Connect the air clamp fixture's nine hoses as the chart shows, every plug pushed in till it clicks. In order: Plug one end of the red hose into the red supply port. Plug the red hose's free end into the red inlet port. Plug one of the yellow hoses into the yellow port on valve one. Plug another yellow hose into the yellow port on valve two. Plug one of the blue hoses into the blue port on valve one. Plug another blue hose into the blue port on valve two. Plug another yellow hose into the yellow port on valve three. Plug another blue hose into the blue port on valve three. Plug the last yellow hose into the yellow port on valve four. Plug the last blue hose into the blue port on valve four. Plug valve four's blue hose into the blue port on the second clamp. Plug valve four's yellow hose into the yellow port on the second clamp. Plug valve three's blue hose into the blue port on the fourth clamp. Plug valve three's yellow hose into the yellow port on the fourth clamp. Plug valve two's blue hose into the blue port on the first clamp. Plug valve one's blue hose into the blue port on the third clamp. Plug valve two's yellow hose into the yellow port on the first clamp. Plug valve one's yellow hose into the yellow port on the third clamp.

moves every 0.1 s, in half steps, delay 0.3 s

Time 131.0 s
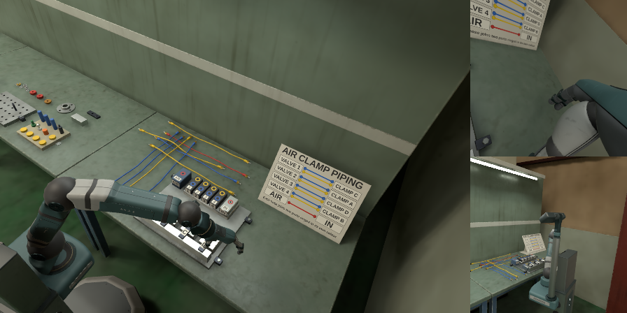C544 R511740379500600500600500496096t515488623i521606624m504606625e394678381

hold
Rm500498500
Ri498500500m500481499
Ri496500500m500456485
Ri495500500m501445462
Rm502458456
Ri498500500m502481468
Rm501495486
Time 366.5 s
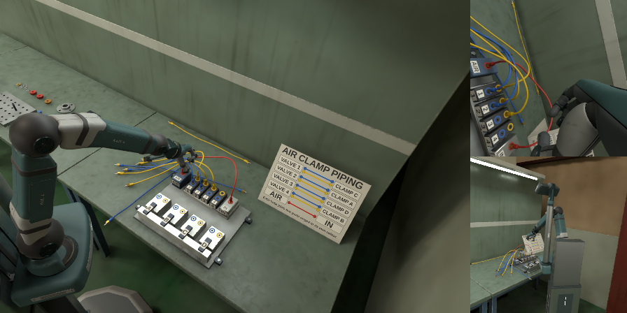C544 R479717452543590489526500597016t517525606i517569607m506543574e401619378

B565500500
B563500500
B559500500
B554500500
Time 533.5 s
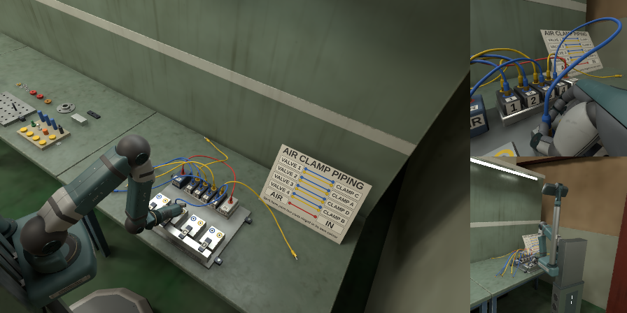C544 R460776447509567574598481505001t524535606i520556607m507545563e438662413

Rt496493500i499510500m500499507
Rt495497500i499506501m500498507
Rm500499507
Rt497501500m500500505
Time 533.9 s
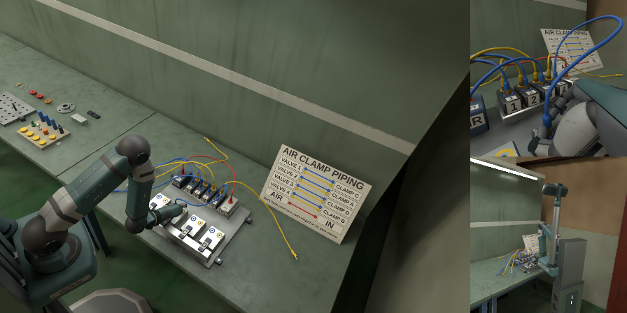C544 R460777447509567574598481505010t523529606i518563607m507544564e437662414

hold
hold
R501482486500502500500
R502460477500506500500
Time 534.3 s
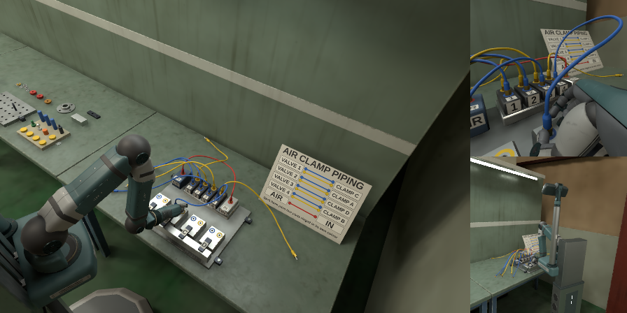C544 R460776447509567574598481505013t518527606i518567608m507543573e437662414

R513436489
R525418513
R532408524
R535404523
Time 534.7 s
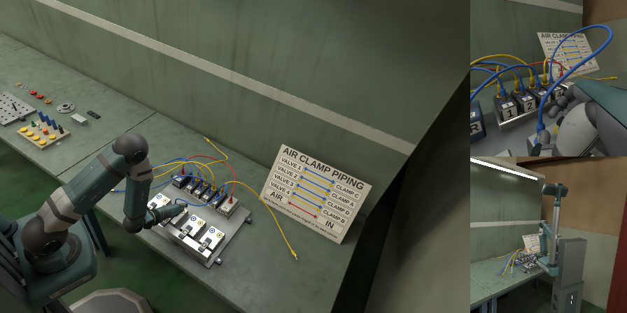C544 R460771444510567574598481503013t517527606i518567608m507544574e437658411

R532400514498502499500
R528398506497502498500
R524398495495502496500
R521396488494502495500
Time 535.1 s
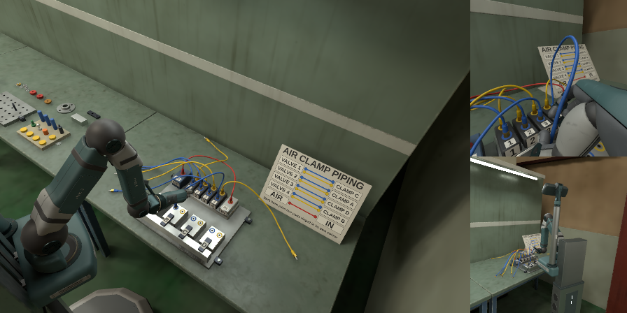C544 R467750449511567574598481502013t517527606i518567608m507544574e426638400

R517398483494502495500
R513398475492502494500
R512402464489504494500
R513406452489506494500
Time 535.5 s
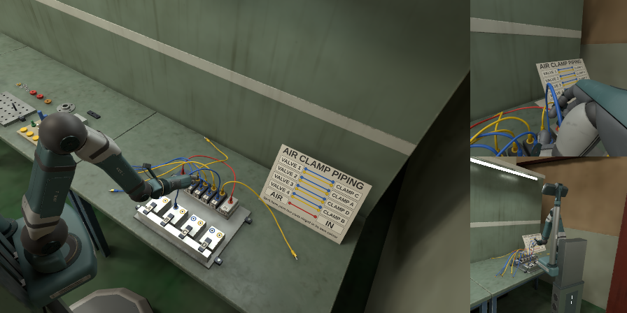C544 R472728447514569571598478502013t517527606i518567608m507544574e409623384

R516418437486506492500
R523432425483508493500
R530452415480512493500
R533470408479512492500
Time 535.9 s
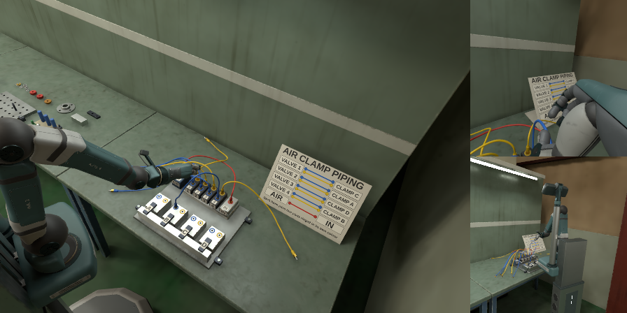C544 R475707438519573565597474501013t517527606i518567608m507544574e390616367

R537486403479514492500
R540498402479516495500
R540502398478516496500
R539502397478516496500
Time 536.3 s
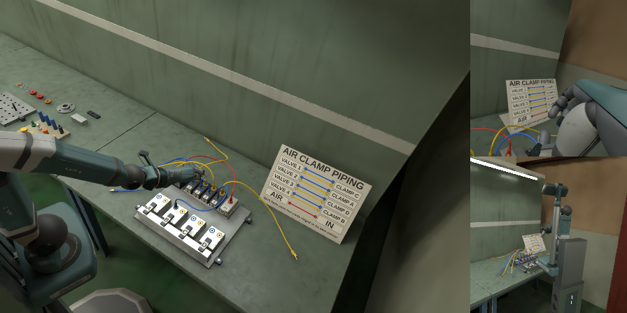C544 R481698419528580552595468497013t517527606i518567608m507544574e376615358

R531502394480516497500
R524502393481518499500
R524502393481518499500
R525502392480516500500
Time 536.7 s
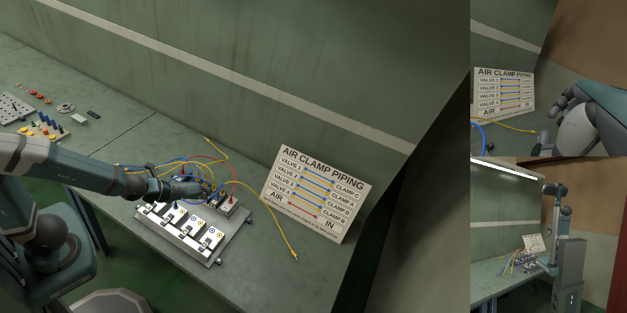C544 R489698398536586536593465491013t517527606i518567608m507544574e373616358

R521502391482516501500
R514502391482518501500
R506502388482518504500
R500504388482516504500
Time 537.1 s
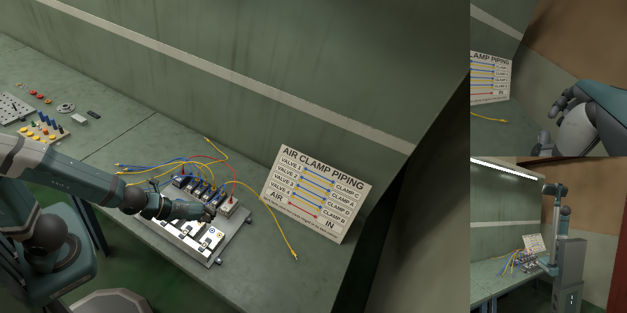C544 R494698376539590519592463485013t517527606i518567608m507544574e372616360

R496502388482516504500
R492502390481516506500
R484502391482516507500
R479504390482516507500
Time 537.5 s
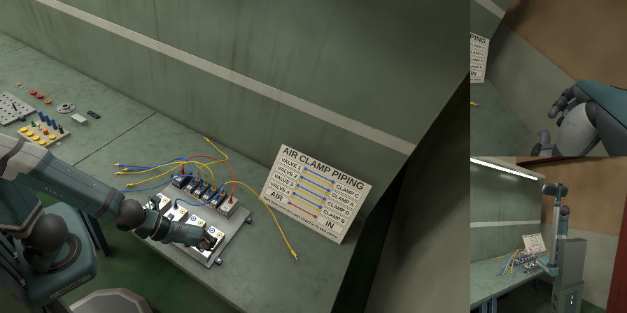C544 R495698356539592505591463480013t517527606i518567608m507544574e372616362

R474504391481514509500
R470504393480514510500
R467504393482512511500
R463508395481512513500
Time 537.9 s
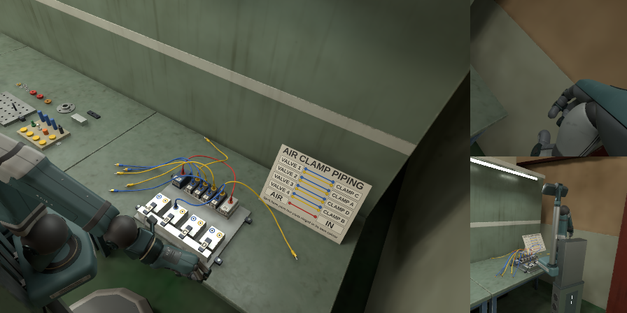C544 R492698333534593490590464474013t517527606i518567608m507544574e373616364

R459512398482510514500
R455514400481510516500t500498500i500502500
R452516400481508516500
R452522400481508519500
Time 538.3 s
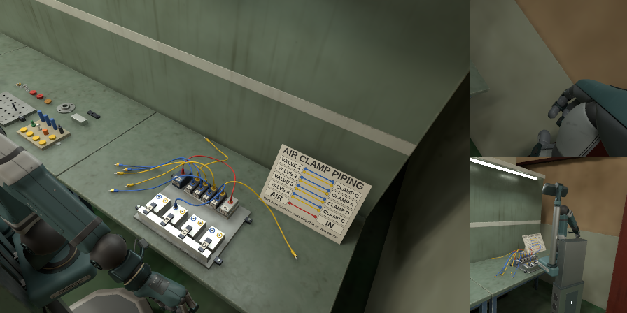C544 R484698311525593474590468471013t517527606i518567608m507544574e375615365

R454524401481506519500
R455526400483504520500
R458528399485504521500
R462528397485502521500
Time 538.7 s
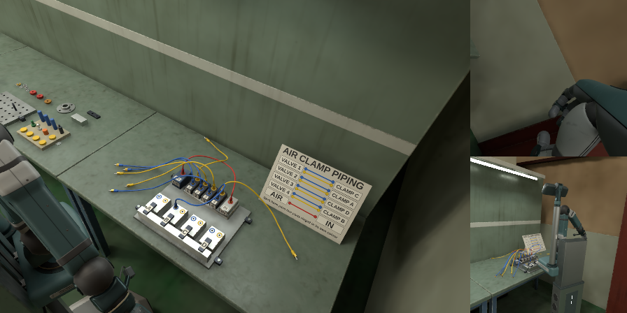C544 R473702288510591460592476469016t517526606i518569608m507544574e380615363

R464528397485502521500
R463528398487500521500
R463528405487500521500
R467526416490498517500
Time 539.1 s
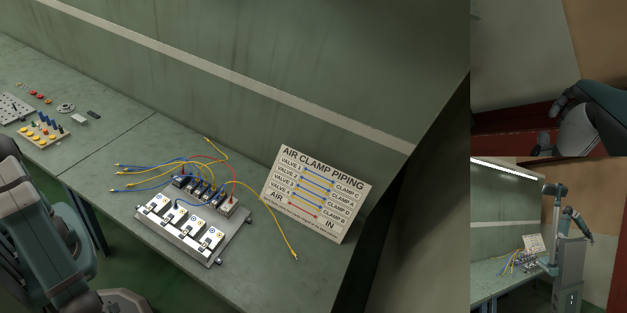C544 R465707266495586450594487469016t517526606i518569608m507544574e388615355

R476520435492500514500
R483514453493500510500
R489508474
R494502491499500502500
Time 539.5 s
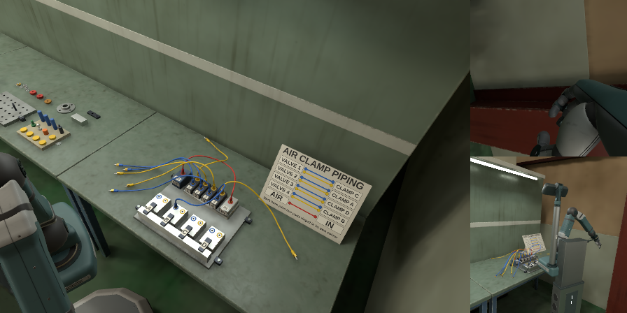C544 R458712248484581443595498470016t517526606i518569608m507544574e395618344

hold
hold
hold
R500502500
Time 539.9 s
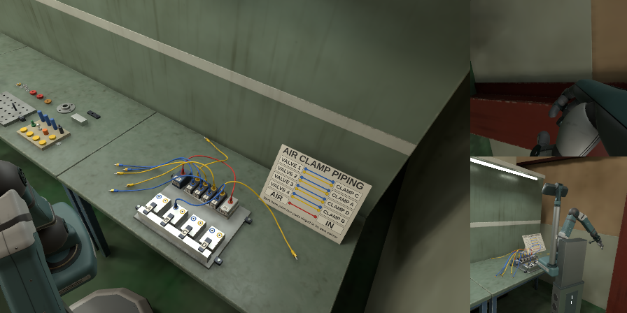C544 R456713243482579442596500471016t517526606i518569608m507544574e397619340

hold
R500502500
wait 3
B501500502
B503500510
B506500521
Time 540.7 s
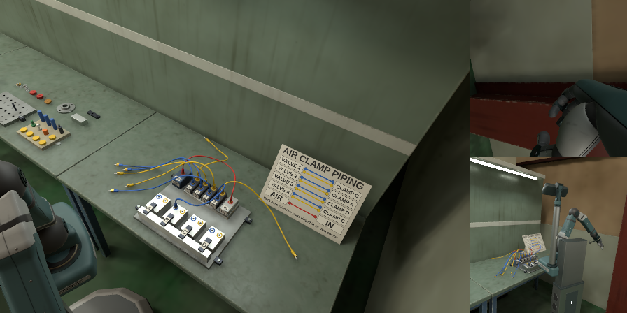C544 R456714243482579442596500471016t517526606i518569608m507544574e397619339

R503500502 B508500531
B511500541
B514501551
B517501559
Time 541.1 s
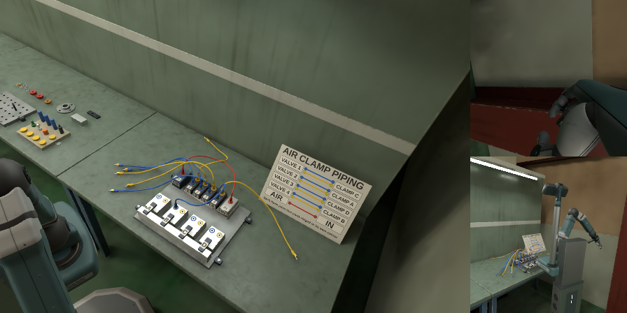C544 R462714248484579441597500475016t517526606i518569608m507544574e398619341

B518501564
R501500501 B519501570
B521502575
B522502578
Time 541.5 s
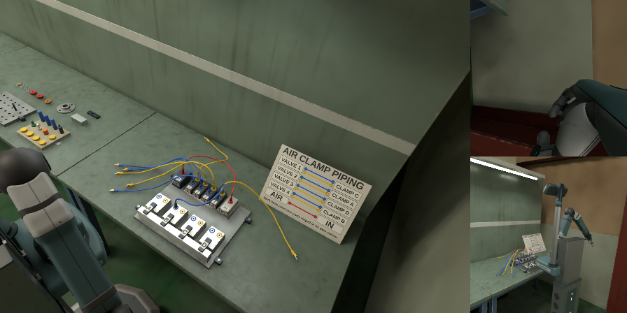C544 R482714268494579439600500490016t517526606i518569608m507544574e404619349

B522502578
B522502577
B521502576
B520502572
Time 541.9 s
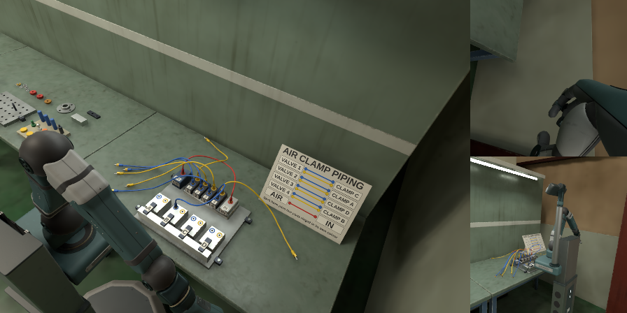C544 R506714303508579439599500514016t517526606i518569608m507544574e410619363

B519501566
B517501560
B515501554
B513501546
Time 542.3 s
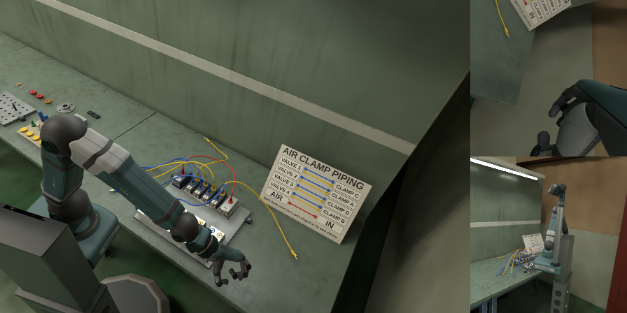C544 R520714341522579443593500536016t517526606i518569608m507544574e413619378

R498500498 B510501536
B507501526
R500500498 B504501516
R502500498 B501500507
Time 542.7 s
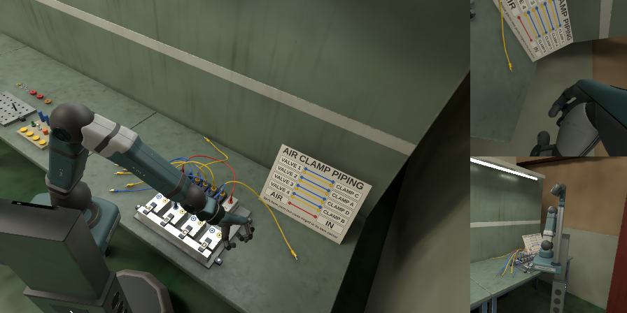C544 R524714369530579447587500550016t517526606i518569608m507544574e414619390

B496500509
B490500520
R498500500 B484500533
B479500545
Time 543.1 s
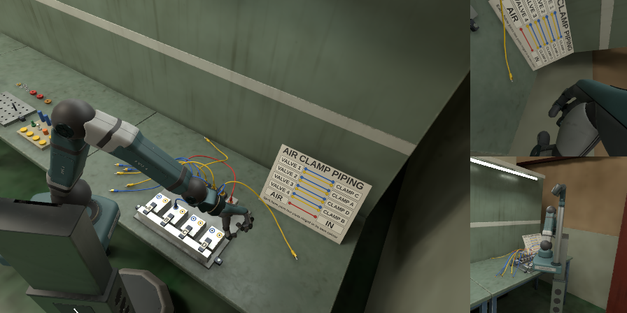C544 R525714375532579448585500553016t517526606i518569608m507544574e413619393

B474499557
R500500500 B470498566
R500500500 B467498571
B465498575
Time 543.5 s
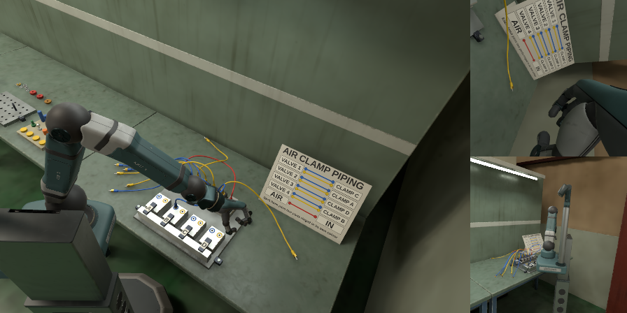C544 R524714381537579451580500560016t517526606i518569608m507544574e412619389

R502500502 B464497578
B463497580
B463497576
B465497572
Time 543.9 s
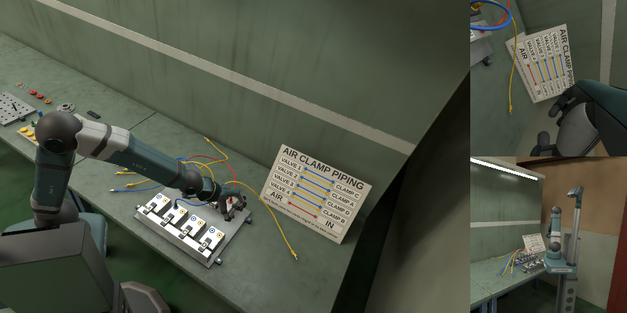C544 R522714397547579461564500577016t517526606i518569608m507544574e410619380

B468498567
B472498558
R500500500 B477498550
B482499539
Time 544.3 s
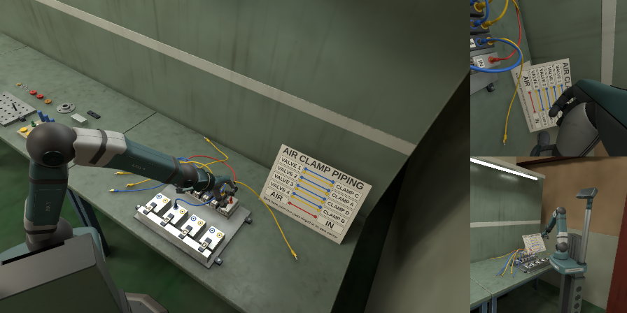C544 R515714412555579473544500590016t517526606i518569608m507544574e411619370

B487499525
B493499513
R500500500
hold
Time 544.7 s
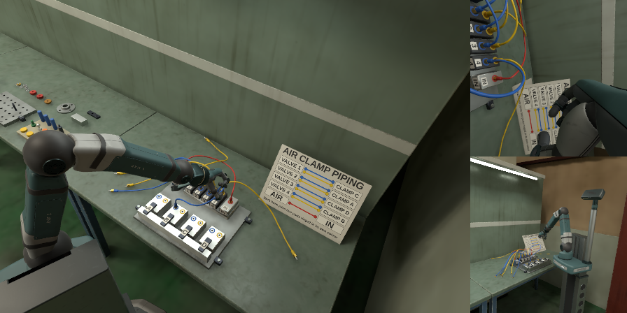C544 R510714420558579480532500595016t517526606i518569608m507544574e412619364

hold
B500500500 E492498
E472494
E441488
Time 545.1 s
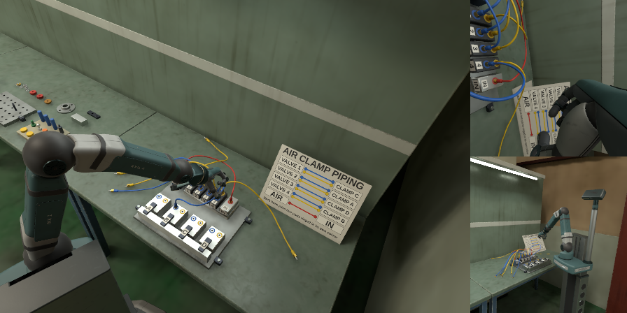C544 R509714421558579481530500595016t517526606i518569608m507544574e412619363

E408482
E379476
E361473
E355471
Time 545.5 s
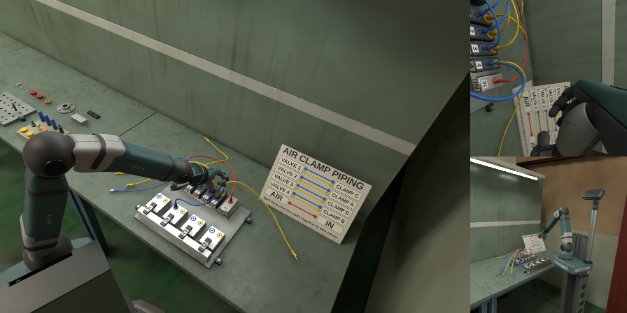C544 R509714421558579481530500595016t517526606i518569608m507544574e412619362

E362473
E379476
E408482
E444489
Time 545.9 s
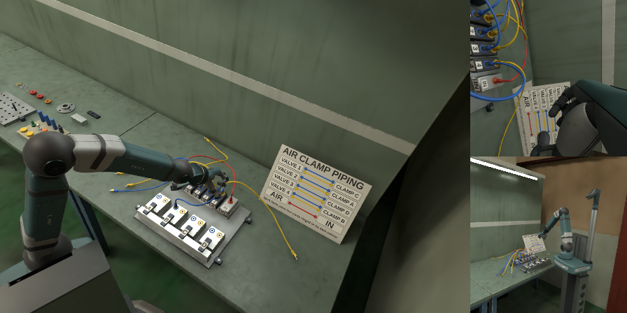C544 R509714421558579481530500595016t517526606i518569608m507544574e412619363

hold
hold
hold
hold
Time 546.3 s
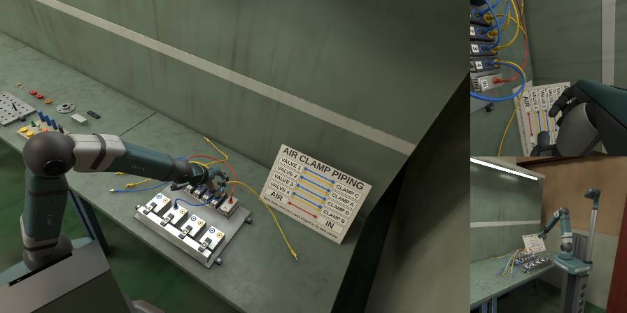C544 R509714421558579481530500595016t517526606i518569608m507544574e412619363

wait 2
R510478497500502500500
R524458493500504500500
R549454488500506500500
R571466483500510500500
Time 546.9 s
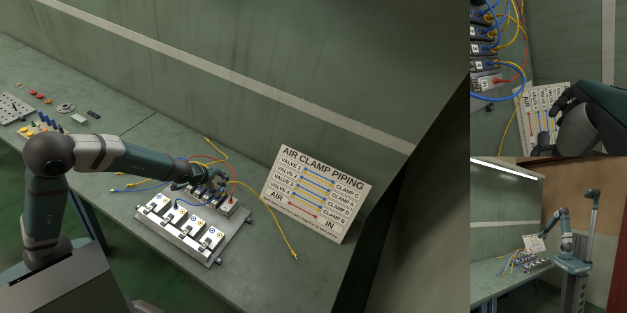C544 R509714421558579481530500595016t517526606i518569608m507544574e412619363

R583504480500512500500
R587542478500512500500
R587562478501510497500
R584568477501510497500
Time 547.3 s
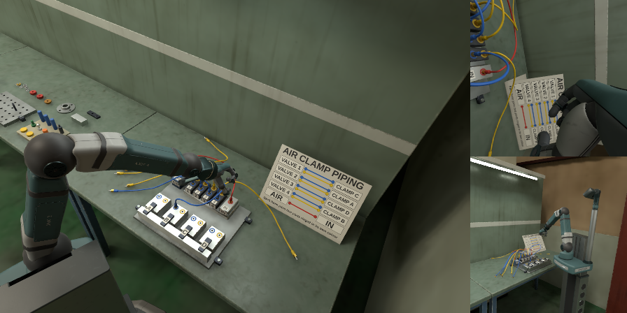C544 R519705418557579478535500594016t517526606i518569608m507544574e415620362

R579568478499510498500
R580568479499508498500
R580570479501508497500
R580570479501508497500
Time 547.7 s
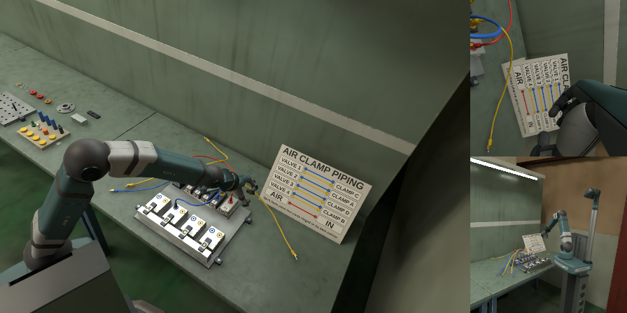C544 R538717414555579474543500590016t517526606i518569608m507544574e431628367

R580570479499508498500
R580570479500508500500
R579570480501508497500
R577572481501506497500
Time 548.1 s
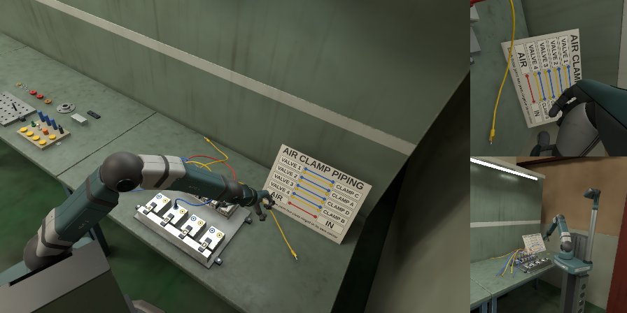C544 R553730410553579470548500588016t517526606i518569608m507544574e447640370

R575576482501506497500
R568582486501504497500
R559590489499504498500
R549594493
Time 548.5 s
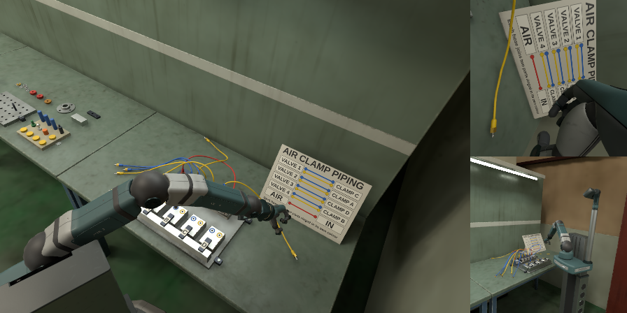C544 R573747404551579467554501584016t517526606i518569608m507544574e461658372

R536592498501502497500
R526588501
R516570504
R509550504
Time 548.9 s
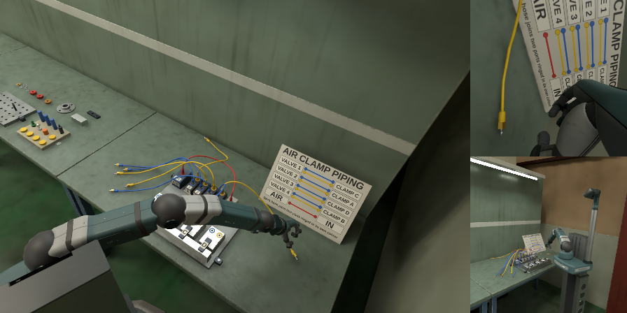C544 R586766402550579465556501583016t517526606i518569608m507544574e470682372

R502526503
hold
hold
hold
